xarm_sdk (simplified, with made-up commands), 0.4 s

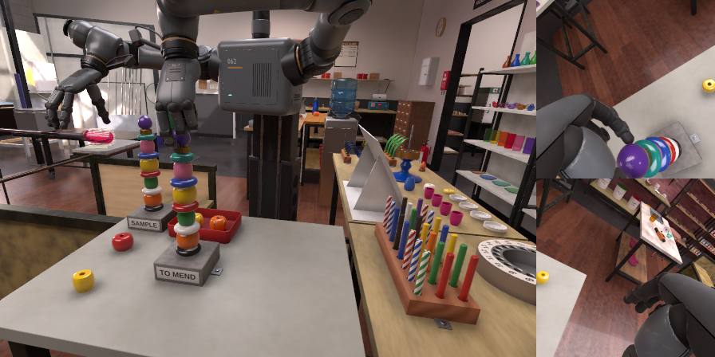R 552 -249 308, 0 0 -100, 100 0 0, 96, tips 17 -13 122, 29 106 123, 6 107 125, -18 107 121. L 587 107 311, -39 -12 -91, -81 -42 41, 26, tips 17 -16 123, 26 -75 125, 6 -44 67, -13 -42 59. Camera 1005 491 401, -86 -40 -31, -43 90 3
right.set_servo_cartesian([552.1, -249.4, 308.2, -180.0, 0.0, 90.0])
right.set_gripper_position(850)
right.move_thumb(16.8, -12.7, 121.9)
right.move_index(29.1, 106.0, 123.5)
right.move_middle(5.6, 107.0, 124.6)
right.move_ring(-18.0, 106.8, 121.1)
left.set_servo_cartesian([586.8, 106.8, 310.8, 156.0, 3.9, -64.5])
left.set_gripper_position(232)
left.move_thumb(16.9, -16.4, 123.4)
left.move_index(26.1, -74.7, 124.6)
left.move_middle(5.6, -43.6, 67.1)
left.move_ring(-13.4, -41.6, 59.4)

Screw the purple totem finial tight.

right.set_servo_cartesian([552.0, -249.4, 308.0, -180.0, 0.0, 90.1])
left.set_servo_cartesian([581.8, 106.0, 311.5, 156.1, 4.1, -13.5])
left.set_gripper_position(245)
left.move_thumb(16.9, -14.8, 123.4)
left.move_index(25.9, -76.4, 124.6)
left.move_middle(5.6, -44.2, 74.7)
left.move_ring(-13.3, -40.1, 66.3)
